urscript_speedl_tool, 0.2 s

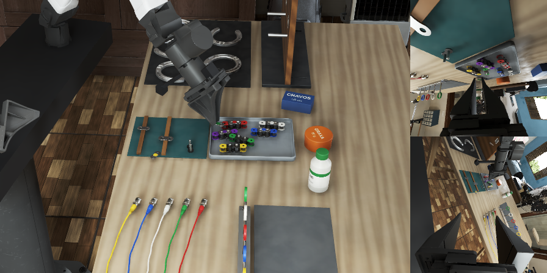R -362 809 1118, 78 52 35, 63 -61 -49, 75. L 19 940 1291, 60 71 -36, 51 0 86, 13. Camera 1004, 0 61 79, 100 0 0

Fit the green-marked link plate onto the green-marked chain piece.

speedl(in_tool([0.000, 0.000, 0.000, 0.00, 0.00, 0.00]), a=5) # right
rq_move(0) # right
speedl(in_tool([-0.122, 0.053, 0.090, 0.10, -0.05, 0.14]), a=5) # left
rq_move(219) # left
